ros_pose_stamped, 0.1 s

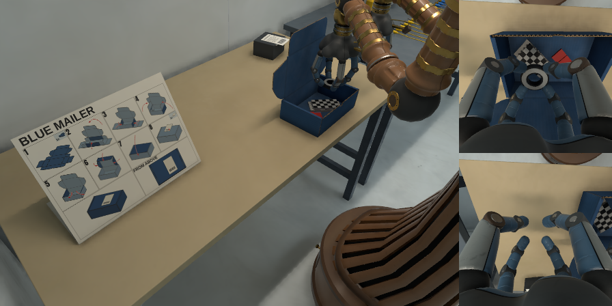R 463 -258 133, 0 0 -100, 68 74 0, 44, tips 0 -31 179, 32 0 179, 0 32 179, -31 0 179. L 471 -34 119, 0 0 -100, -74 68 0, 50, tips 0 34 179, 36 0 178, 0 -36 179, -34 0 178. Base. Camera -42 963 748, 53 -51 -68, -69 -72 -1
right_pose: {position: {x: 0.4631, y: -0.2576, z: 0.1330}, orientation: {x: -0.364, y: -0.931, z: 0.000, w: 0.001}}
right_gripper: {position: 0.0435}
right_thumb: {thumb_x: 0.0000, thumb_y: -0.0315, thumb_z: 0.1791}
right_index: {index_x: 0.0316, index_y: -0.0001, index_z: 0.1786}
right_middle: {middle_x: 0.0001, middle_y: 0.0317, middle_z: 0.1790}
right_ring: {ring_x: -0.0314, ring_y: -0.0003, ring_z: 0.1786}
left_pose: {position: {x: 0.4713, y: -0.0339, z: 0.1194}, orientation: {x: 0.402, y: -0.916, z: 0.001, w: 0.000}}
left_gripper: {position: 0.0503}
left_thumb: {thumb_x: 0.0000, thumb_y: 0.0336, thumb_z: 0.1786}
left_index: {index_x: 0.0358, index_y: 0.0002, index_z: 0.1784}
left_middle: {middle_x: 0.0000, middle_y: -0.0363, middle_z: 0.1785}
left_ring: {ring_x: -0.0342, ring_y: 0.0001, ring_z: 0.1783}
base: {forward: 0.0000, left: 0.0000, turn_left: 0.000}

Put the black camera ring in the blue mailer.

right_pose: {position: {x: 0.4633, y: -0.2577, z: 0.1329}, orientation: {x: -0.364, y: -0.931, z: 0.000, w: 0.001}}
right_gripper: {position: 0.0441}
right_thumb: {thumb_x: 0.0000, thumb_y: -0.0317, thumb_z: 0.1793}
right_index: {index_x: 0.0320, index_y: -0.0001, index_z: 0.1789}
right_middle: {middle_x: 0.0001, middle_y: 0.0321, middle_z: 0.1791}
right_ring: {ring_x: -0.0318, ring_y: -0.0003, ring_z: 0.1788}
left_pose: {position: {x: 0.4728, y: -0.0338, z: 0.1101}, orientation: {x: 0.402, y: -0.916, z: 0.001, w: 0.000}}
left_gripper: {position: 0.0355}
left_thumb: {thumb_x: 0.0000, thumb_y: 0.0182, thumb_z: 0.1716}
left_index: {index_x: 0.0137, index_y: 0.0008, index_z: 0.1683}
left_middle: {middle_x: 0.0006, middle_y: -0.0124, middle_z: 0.1675}
left_ring: {ring_x: -0.0121, ring_y: 0.0003, ring_z: 0.1680}
base: {forward: 0.0001, left: 0.0000, turn_left: 0.000}
